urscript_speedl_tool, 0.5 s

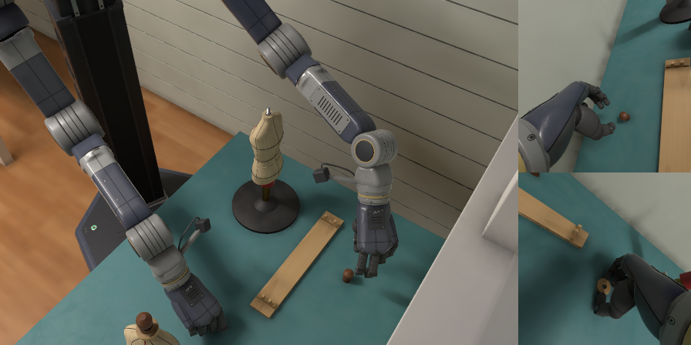R -100 994 438, 0 100 0, 72 0 -69, 16, tips 17 22 107, 18 64 108, 6 43 71, -10 40 63, -21 39 57. L 212 902 531, -1 100 0, -6 0 100, 36, tips 15 -21 125, 24 -72 125, 6 -72 125, -10 -40 66, -21 -40 60. Base. Camera 989, 1 77 64, 100 -1 0

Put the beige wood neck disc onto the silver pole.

speedl(in_tool([0.001, 0.000, -0.016, 0.00, 0.00, 0.00]), a=5) # right
rq_move(252) # right
set_thumb([0.000, 0.000, 0.000]) # right
set_index([0.000, 0.000, 0.000]) # right
set_middle([0.000, 0.000, -0.007]) # right
set_ring([0.000, 0.000, -0.006]) # right
set_little([0.001, 0.002, -0.005]) # right
speedl(in_tool([0.000, 0.000, 0.000, 0.00, 0.00, 0.00]), a=5) # left
rq_move(158) # left
set_thumb([0.000, 0.000, 0.000]) # left
set_index([0.000, 0.000, 0.000]) # left
set_middle([0.000, 0.000, 0.000]) # left
set_ring([0.000, 0.000, 0.000]) # left
set_little([0.000, 0.000, 0.000]) # left
set_base([0.000, 0.000, 0.000])
